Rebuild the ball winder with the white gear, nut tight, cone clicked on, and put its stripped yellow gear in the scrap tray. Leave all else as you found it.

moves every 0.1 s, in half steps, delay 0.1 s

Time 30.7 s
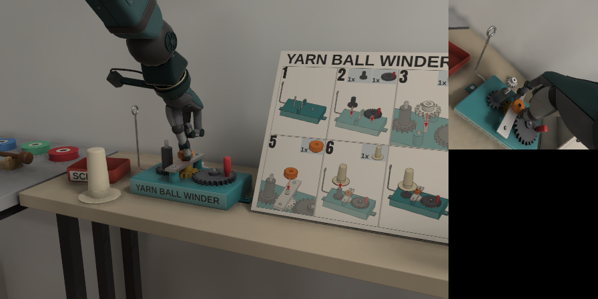C516 R480560461500600500543500590003t500533624i531558626m507544572e440457368

Rt495496500i503503500
Rt501494500i499506500
Rt509492500i491508500
Rt516491500i484508500
Rt517494500i485506500
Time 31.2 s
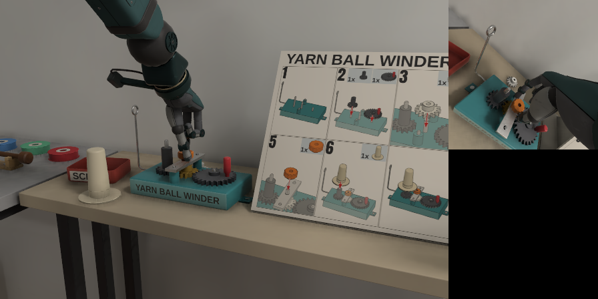C516 R480560461500600500543500590015t503526625i527567626m507544572e440457368

Rt511501499i491499499
Rt505510498i498490498
Rt501516497i501483497
Rt497515497i502484497
hold
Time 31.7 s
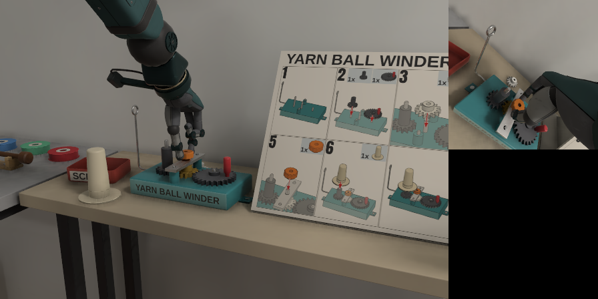C516 R480560461500600500543500590014t516526624i515565625m507544572e440457368

Rt496515497i503485496
Rt496516497i504485495
Rt496517497i505484495
Rt497518497i505484495
Rt498519497i504483495
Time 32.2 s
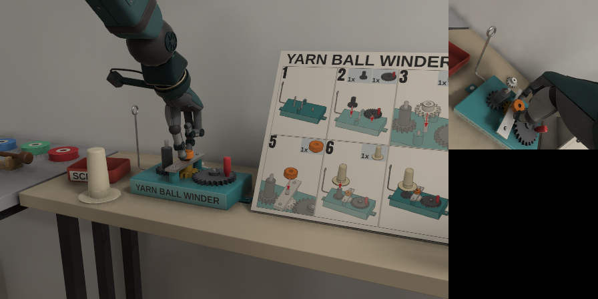C516 R480560461500600500543500590012t509527625i520564626m507544572e440457368

Rt500519497
Rt502518497i499483495
Rt496502500i503497500
Rt495499500i504500500
Rt495497500i504502500
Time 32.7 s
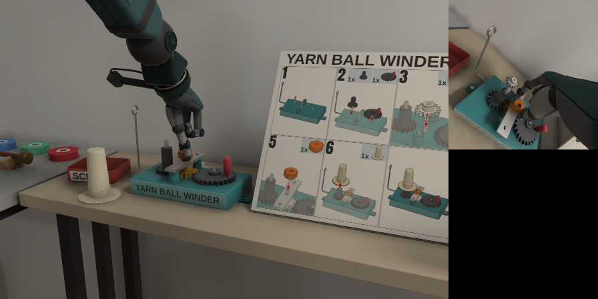C516 R480560461500600500543500590005t500532625i530559626m507544572e440457368

Rt498496500i501504500
Rt506493500i494508500
Rt514491500i487509500
Rt517493500i483507500
Rt513498500i489501500
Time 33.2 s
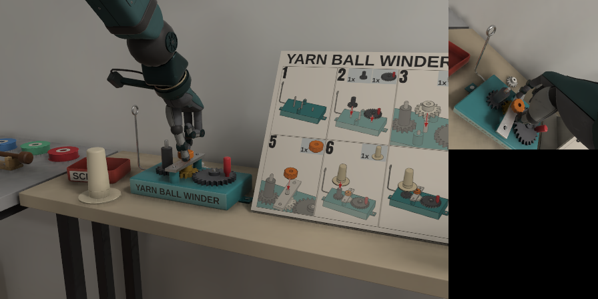C516 R480560461500600500543500590018t507524625i523569626m507544572e440457368

Rt507506499i496493499
Rt503514497i501485497
Rt501517496i502483496
Rt497515496
hold
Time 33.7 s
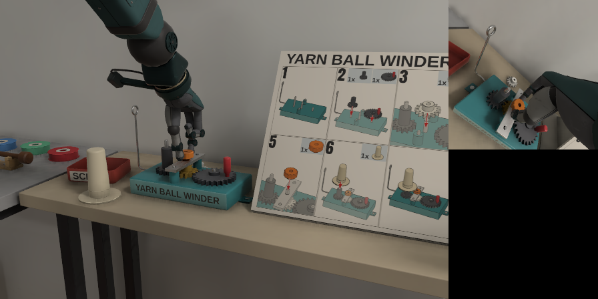C516 R480560461500600500543500590014t516526624i515565625m507544572e440457368

Rt496515496i504485495
Rt496516496i505484495
Rt496517497i505484495
Rt498518497i503484495
Rt499519498i501483496
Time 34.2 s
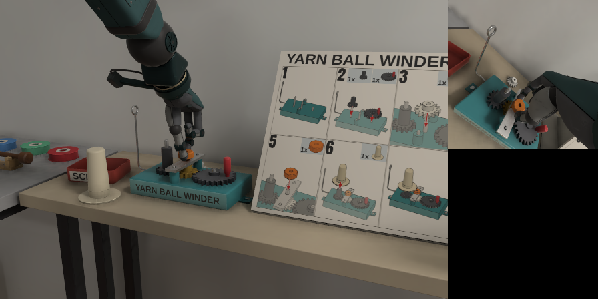C516 R480560461500600500543500590011t507528624i523563625m507544572e440457368

Rt501519498i499483496
hold
Rt496501500i504499500
Rt494498500i505502500
Rt496497499i504503499
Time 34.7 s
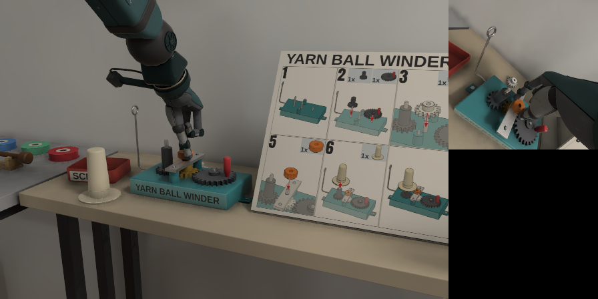C516 R480560461500600500543500590005t499532625i530560626m507544572e440457368

Rt502494499i498506499
Rt511491500i490508500
Rt517491500i484508500
Rt515495500i486504500
Rt509502499i492497499
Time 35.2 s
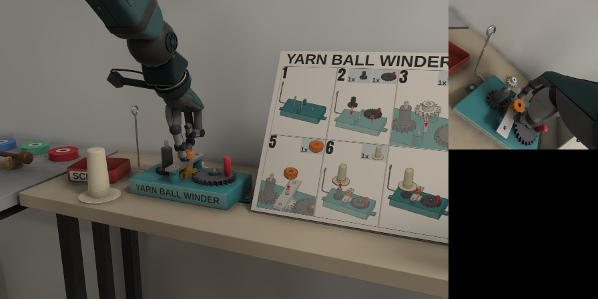C516 R480560461500600500543500590019t510523625i519570626m507544572e440457368

Rt504511498i499488498
Rt502517497i502483497
Rt498515497i503484496
Rt497514497
Rt496515497
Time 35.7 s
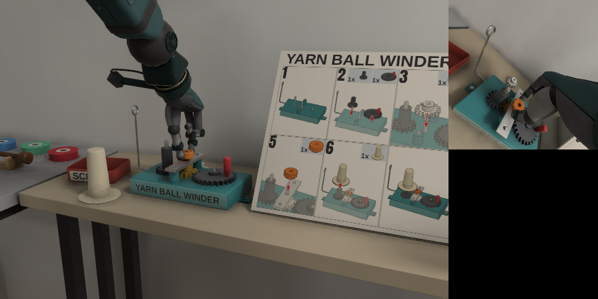C516 R480560461500600500543500590013t515526624i516565626m507544572e440457368

Rt497516496i504484495
Rt497517496i505484495
Rt498518497i505483495
Rt499519497i503483495
Rt501519498i500483495
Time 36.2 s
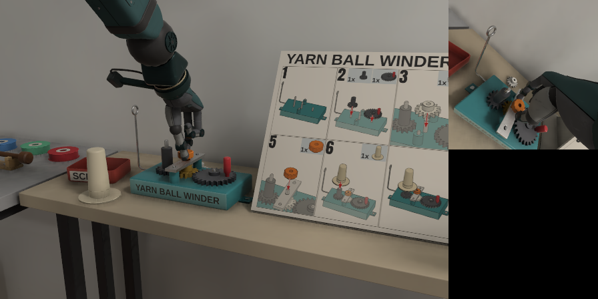C516 R480560461500600500543500590009t505529624i524563625m507544572e440457368

Ri498483495
Rt496501500i503498500
Rt495498500i504501500
Rt495497500i503503500
Rt500495500i500505500
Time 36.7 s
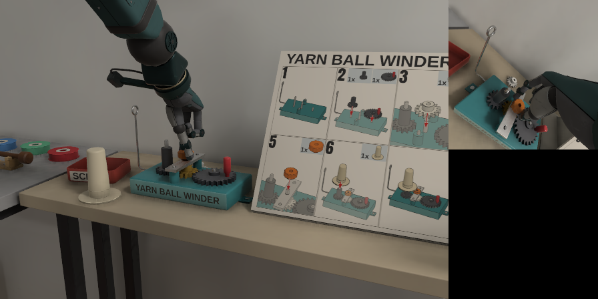C516 R480560461500600500543500590005t497532624i532560625m507544572e440457368

Rt508492500i493508500
Rt516491500i486508500
Rt517493500i484506500
Rt512499500i490500500
Rt505508499i496491499
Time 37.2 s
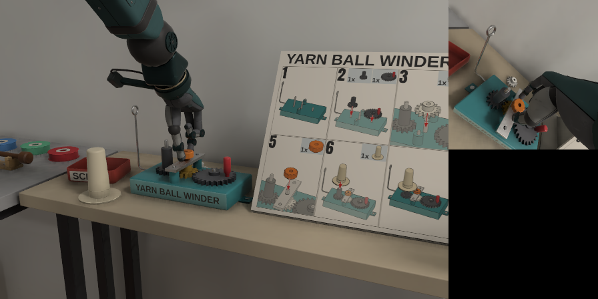C516 R480560461500600500543500590020t513522625i517570626m507544572e440457368

Rt502516497i501484497
Rt501517496i502484496
Rt497515496i503485496
hold
Rt496515496i504485495
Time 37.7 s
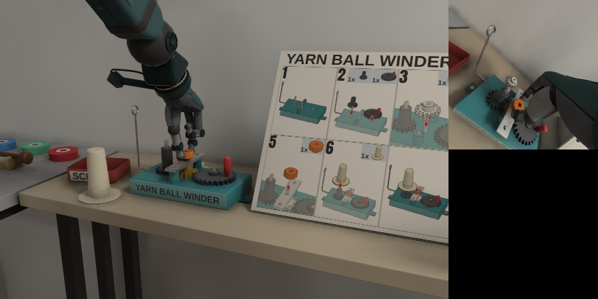C516 R480560461500600500543500590013t515526624i516565625m507544572e440457368

Rt496516496i504484495
Rt497518497i505484495
Rt498519497i504483495
Rt499519498i502483496
Rt501518498i499483496
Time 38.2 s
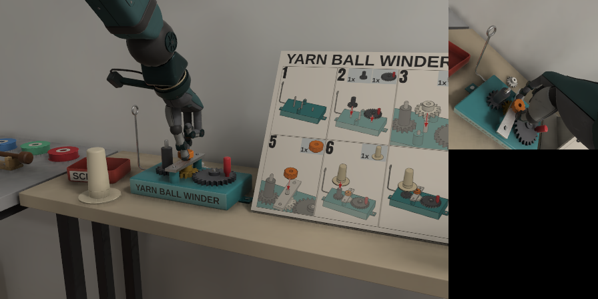C516 R480560461500600500543500590008t505530624i526562625m507544572e440457368

Rt504517498i497484495
Rt496500500i504500500
Rt495497500i505502500
Rt497496500i503504500
Rt503493500i496507500
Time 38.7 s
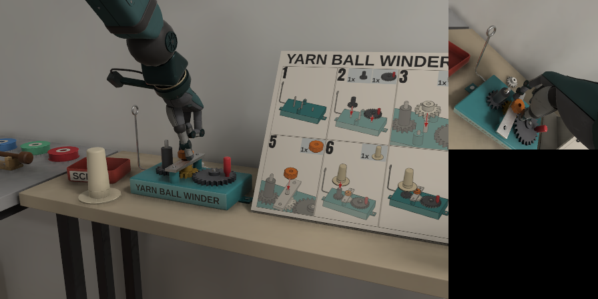C516 R480560461500600500543500590006t497531625i533560626m507544572e440457368

Rt512491500i488509500
Rt517492500i483507500
Rt514496499i487503499
Rt508504499i494495499
Rt503513498i500487498
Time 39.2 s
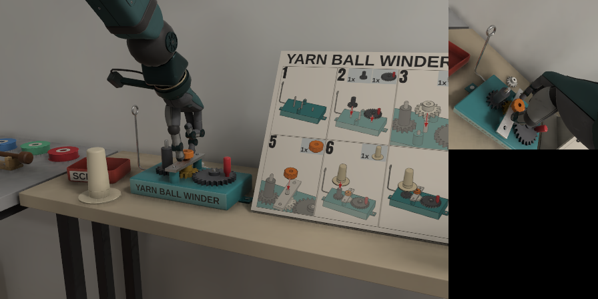C516 R480560461500600500543500590019t515522625i515569625m507544572e440457368

Rt501517497i502483497
Rt497515496i502485496
hold
Rt497515496i504485495
Rt497516496i505484495
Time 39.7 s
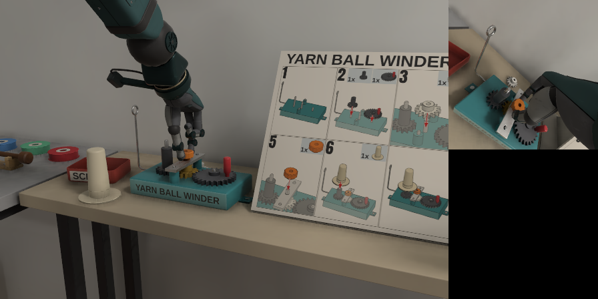C516 R480560461500600500543500590013t514526624i515565625m507544572e440457368

Rt496517497i505484495
Rt497518497i504484495
Rt499519497i503483495
Rt501519498i501483496
Rt503518498i498483496
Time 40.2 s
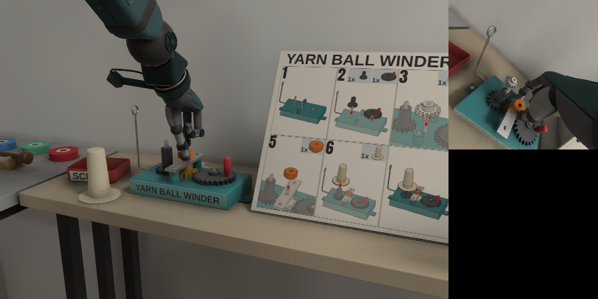C516 R480560461500600500543500590005t502532624i528560625m507544572e440457368

Rt496501500i502499500
Rt495497500i504502500
Rt496496500i504503500
Rt501494500i499506500
Rt509492500i491508500
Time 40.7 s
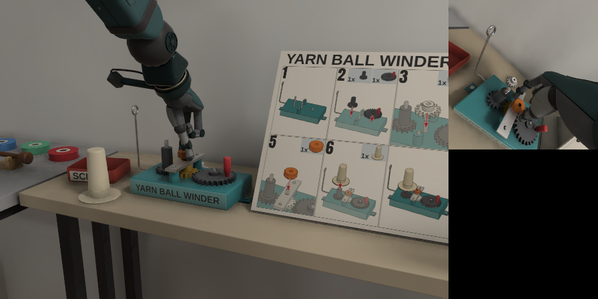C516 R480560461500600500543500590007t497530625i533561626m507544572e440457368

Rt516491500i484508500
Rt517494500i485505500
Rt511501499i491499499
Rt505510498i498490498
Rt501516497i501484497
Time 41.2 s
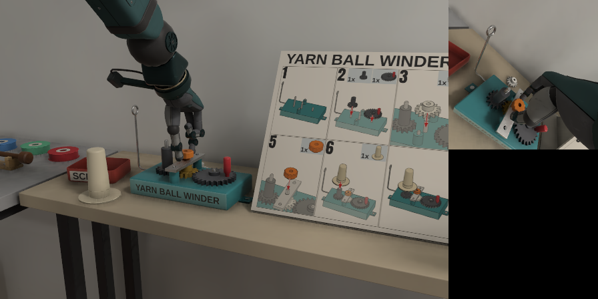C516 R480560461500600500543500590018t516524624i515568625m507544572e440457368

Rt497515497i502484497
Ri502485496
Rt496515496i503485495
Rt496516496i504485495
Rt496517496i505484495
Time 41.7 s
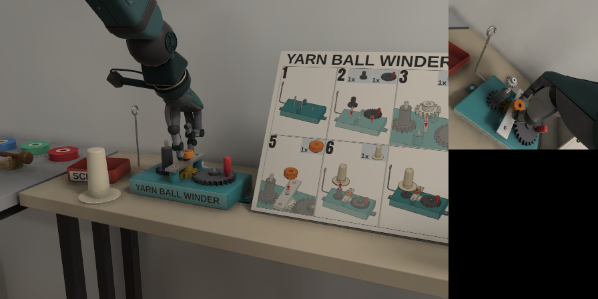C516 R480560461500600500543500590013t512526624i517564625m507544572e440457368

Rt497518497i505484495
Rt498519497i504483495
Rt500519497i502483495
Rt502518498i499483496
Rt496502500i503498500
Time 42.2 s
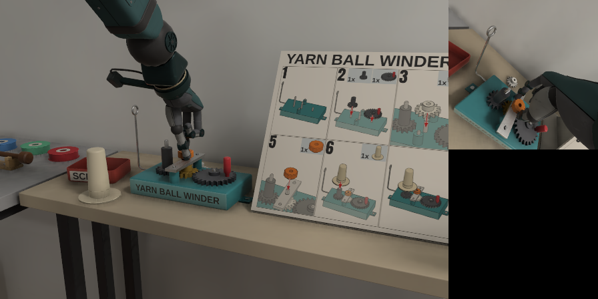C516 R480560461500600500543500590005t503532624i528560625m507544572e440457368

Rt495499500i503501500
Rt495498500i504503500
Rt498496500i501504500
Rt506493500i495507500
Rt514491500i487508500
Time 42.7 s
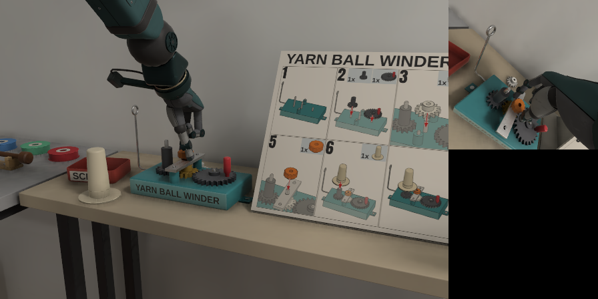C516 R480560461500600500543500590011t499528625i531564626m507544572e440457368

Rt517492500i483506500
Rt513497500i488501500
Rt507506499i495493499
Rt503515497i501486497
Rt501517496i502483496
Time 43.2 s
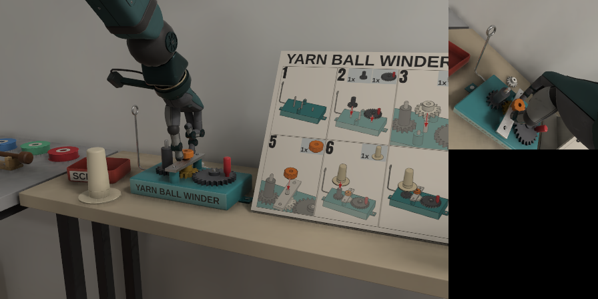C516 R480560461500600500543500590014t516525624i515566625m507544572e440457368

Rt497515497
Rt496515497i503485496
Rt496515496i504485495
Rt496516496i505484495
Rt497517496i505484495
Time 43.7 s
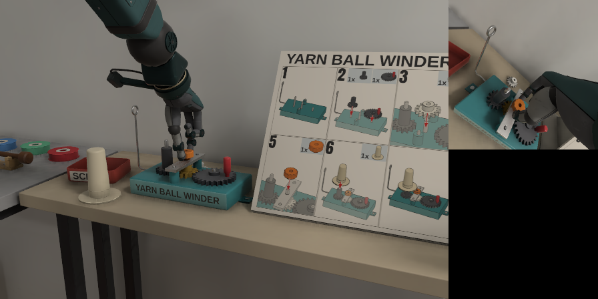C516 R480560461500600500543500590013t512526625i517565626m507544572e440457368

Rt498518497i504483495
Rt499519497i502483495
Rt501519498i499483495
Ri497484495
Rt496500500i504499500
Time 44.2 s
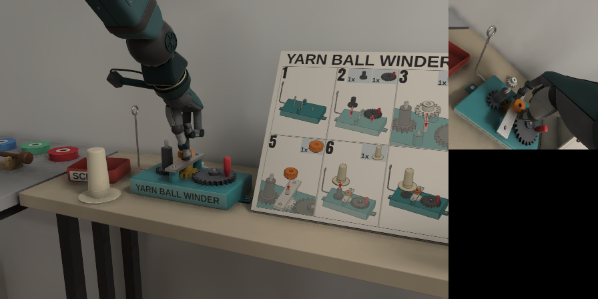C516 R480560461500600500543500590004t502532625i528560625m507544572e440457368

Rt495497500i505502500
Rt496496500i503503500
Rt502493500i497506500
Rt511492500i490509500
Rt517492500i484508500
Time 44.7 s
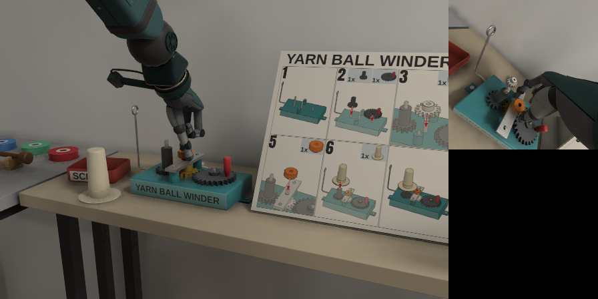C516 R480560461500600500543500590011t499528625i530564625m507544572e440457368

Rt515496500i486504500
Rt509502499i492496499
Rt504511498i499488498
Rt502516497i502483497
Rt497515497i502485497
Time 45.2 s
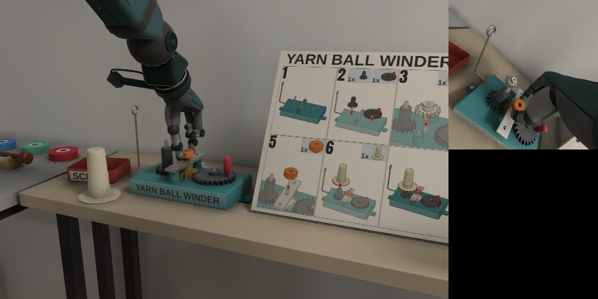C516 R480560461500600500543500590014t516526624i515566625m507544572e440457368

hold
Rt496515496i503485495
Rt497516496i505485495
Rt497517497i506484495
Rt497518497i505484495
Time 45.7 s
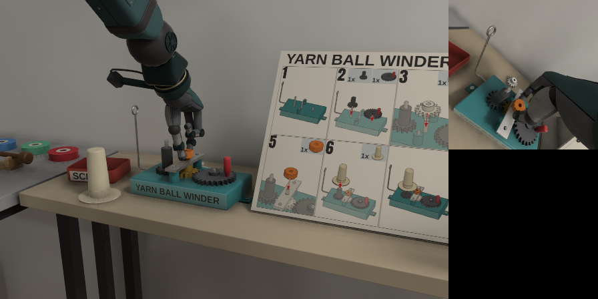C516 R480560461500600500543500590013t511527624i519564626m507544572e440457368

Rt498519497i502483495
Rt501519497i500483495
Rt503518498i498483496
Rt496502500i503498500
Rt495498500i504501500
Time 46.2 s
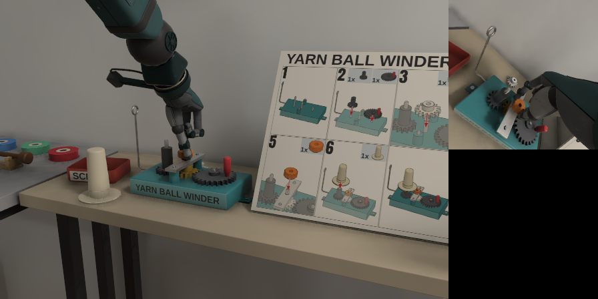C516 R480560461500600500543500590003t501533625i530559626m507544572e440457368

Rt495497500i503503500
Rt500495500i500505500
Rt508492500i493508500
Rt516491500i486508500
Rt517493500i484506500
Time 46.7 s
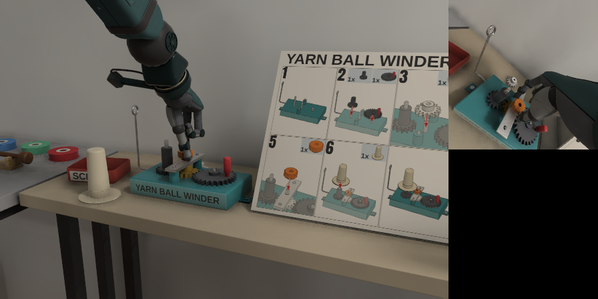C516 R480560461500600500543500590014t502526625i528566626m507544572e440457368

Rt512499499i490500499
Rt505508498i496492498
Rt502515497i501485497
Rt501516497i502484497
Rt497514497
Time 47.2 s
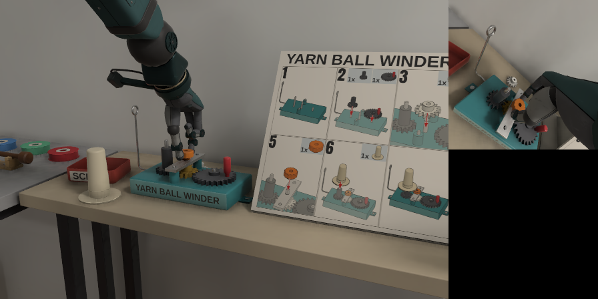C516 R480560461500600500543500590014t516526624i515565625m507544572e440457368

Rt496515497i503485496
Rt495515496i504485495
Rt496517497i505484495
Rt497518497i505484495
Rt498519497i504483495
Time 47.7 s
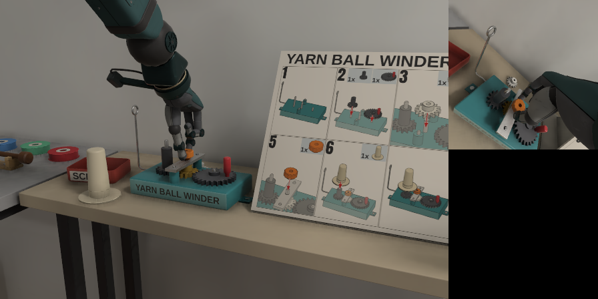C516 R480560461500600500543500590011t508528625i522564626m507544572e440457368

Rt500519497i502483495
Rt501518497i499483495
Rt504517498
Rt495500500i503500500
Rt494497500i504503500
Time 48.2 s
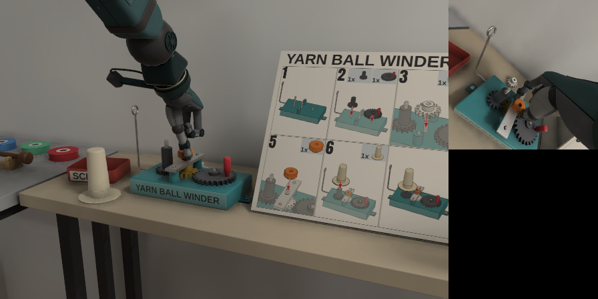C516 R480560461500600500543500590003t501533625i530559625m507544572e440457368

Rt497495500i503504500
Rt504492500i496507500
Rt513491500i488508500
Rt517492500i483507500
Rt514497500i487503500
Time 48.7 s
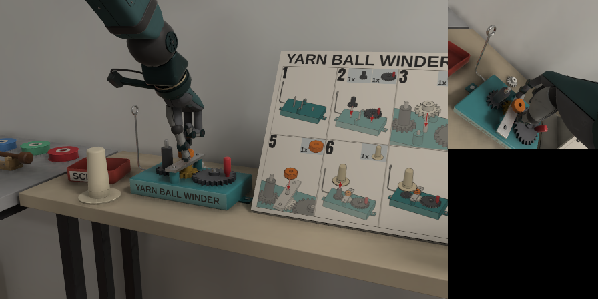C516 R480560461500600500543500590017t506524625i524568625m507544572e440457368

Rt508504499i494495499
Rt503513498i500487498
Rt501517497i502483497
Rt497515497i502485497
Ri503485496
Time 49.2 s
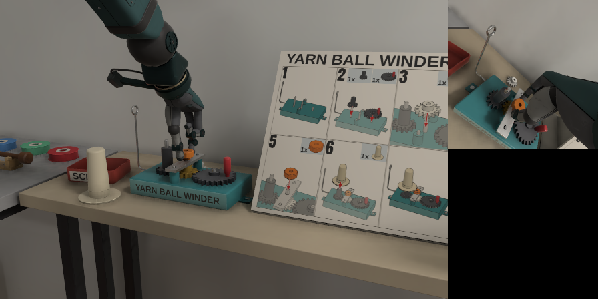C516 R480560461500600500543500590013t516526625i515565626m507544572e440457368

Rt496515496i504485495
Rt497516496i505484495
Rt497517496i505484495
Rt498518497i504484495
Rt499519497i502483495
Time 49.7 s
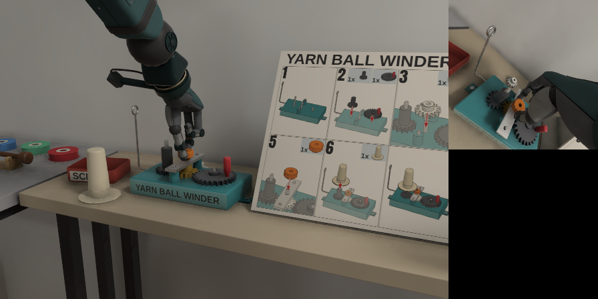C516 R480560461500600500543500590011t508528624i523563626m507544572e440457368

Rt501519498i500483495
Ri497484495
Rt496501500i502499500
Rt495497500i504502500
Ri504503500
